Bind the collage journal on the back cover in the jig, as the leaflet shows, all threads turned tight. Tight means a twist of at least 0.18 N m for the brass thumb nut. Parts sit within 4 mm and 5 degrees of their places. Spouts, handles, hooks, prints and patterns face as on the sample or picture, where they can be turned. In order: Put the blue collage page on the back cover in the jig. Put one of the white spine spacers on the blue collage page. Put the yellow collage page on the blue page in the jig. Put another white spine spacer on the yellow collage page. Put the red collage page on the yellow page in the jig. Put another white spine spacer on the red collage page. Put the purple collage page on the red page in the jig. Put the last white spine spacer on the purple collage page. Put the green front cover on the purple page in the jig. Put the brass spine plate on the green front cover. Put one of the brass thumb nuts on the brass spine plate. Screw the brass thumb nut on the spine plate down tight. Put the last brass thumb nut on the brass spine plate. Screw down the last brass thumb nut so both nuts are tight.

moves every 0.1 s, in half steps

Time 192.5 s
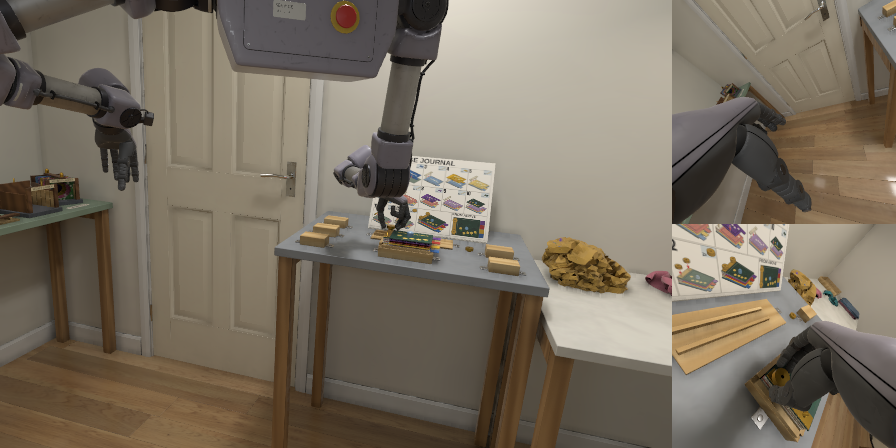C513 R547578583500600500598500518028t516525624i522567625m505567625r488542560l473538556e529530499 L381544505500600500526500403096t515512623i526395624m505394625r484394622l460398603e366484402

R500500500500396500500r500499505l500499504
R501500498502388501500r500499505
R501500498502388501500r500499503
R499500497502388501500
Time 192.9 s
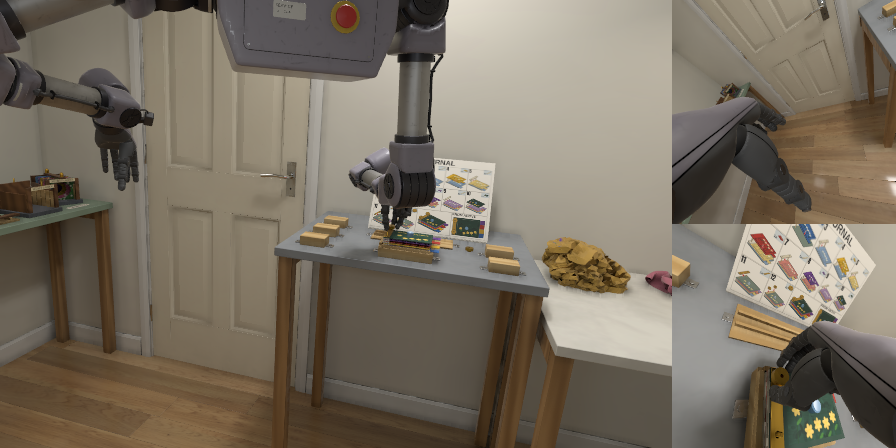C513 R547578583501600499557500582029t516525624i522568626m505568626r489540566l473537559e540532483 L381544505500600500526500403096t515512623i526395624m505394625r484394622l460398603e366484402

R498498499502386501500
R500498500502384501500
R502498501501386503500
R500500500501386503500
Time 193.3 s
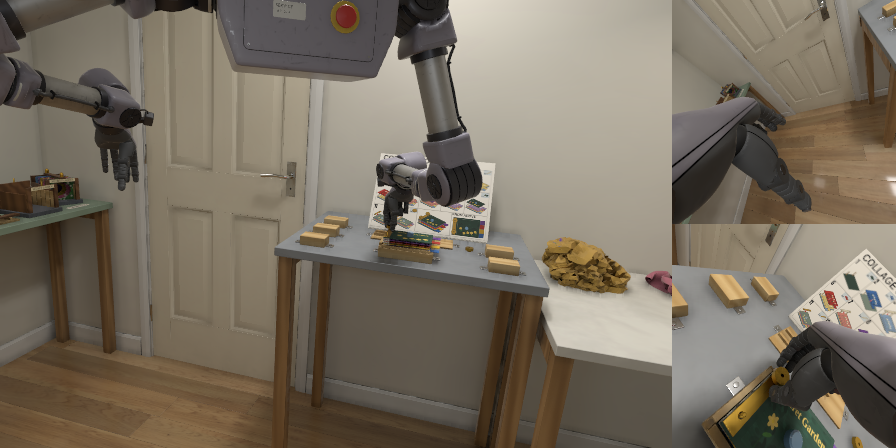C513 R547578583501600500478501597029t516525624i522568626m505568626r489540566l473537559e562527479 L381544505500600500526500403096t515512623i526395624m505394625r484394622l460398603e366484402

R501498498501386503500
R501498498499388502500
R502498501499384502500
R502498501498384503500
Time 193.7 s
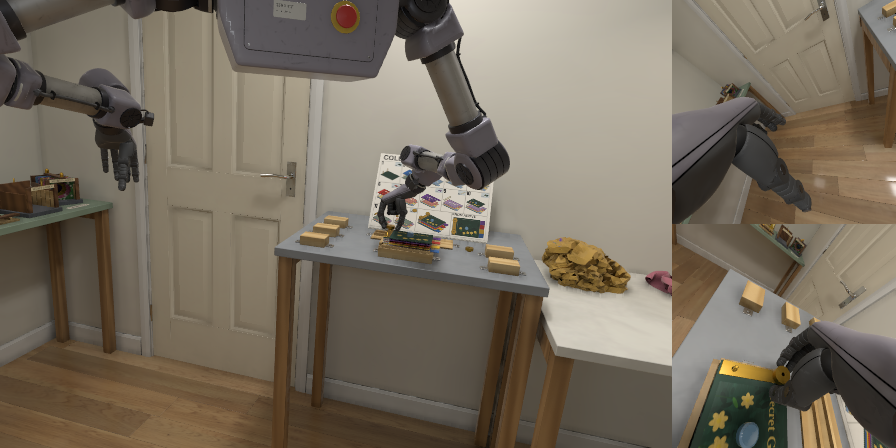C513 R547579583502600501414501551029t516525624i522568626m505568626r489540566l473537559e579519491 L381544505500600500526500403096t515512623i526395624m505394625r484394622l460398603e366484402

R500498500498386503500
R500496500498392503500
R499496502498404503500
R500498500497420501500t499503500i500496500m500496500
